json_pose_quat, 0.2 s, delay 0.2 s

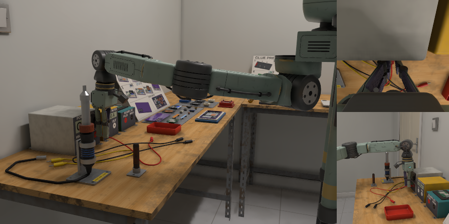R 822 171 817, 6 1 -100, 8 -100 0, 11. Base. Camera 156 1048 1121, 42 -88 -21, -90 -43 0
{"arm": {"position": [0.822, 0.171, 0.817], "rotation": [0.001, -0.999, -0.042, -0.032], "gripper": 0.011}, "base": [0.000, 0.000, 0.000]}

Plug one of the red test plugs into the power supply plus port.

{"arm": {"position": [0.827, 0.172, 0.817], "rotation": [0.002, -0.999, -0.042, -0.035], "gripper": 0.000}}
